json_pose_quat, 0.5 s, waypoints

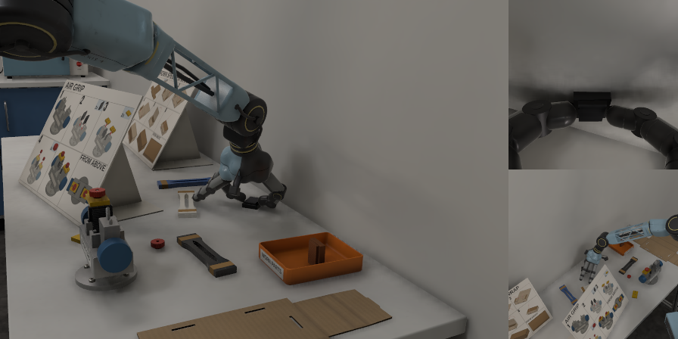R 740 588 14, 0 53 -85, -99 12 7, 30, tips 0 -29 158, 30 126 156, 0 24 160, -30 113 167. Base. Camera 955 -534 399, -18 95 -26, 98 19 2
{"arm": {"position": [0.740, 0.588, 0.014], "rotation": [0.179, -0.631, 0.726, 0.207], "gripper": 0.030, "thumb": [0.000, -0.029, 0.158], "index": [0.030, 0.126, 0.156], "middle": [0.000, 0.024, 0.160], "ring": [-0.030, 0.113, 0.167]}, "base": [0.000, 0.000, 0.000]}

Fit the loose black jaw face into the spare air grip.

{"arm": {"position": [0.741, 0.589, 0.017], "rotation": [0.190, -0.633, 0.723, 0.198], "gripper": 0.015, "thumb": [0.000, -0.020, 0.155], "index": [0.030, 0.109, 0.169], "middle": [0.000, 0.012, 0.155], "ring": [-0.030, 0.101, 0.174]}}
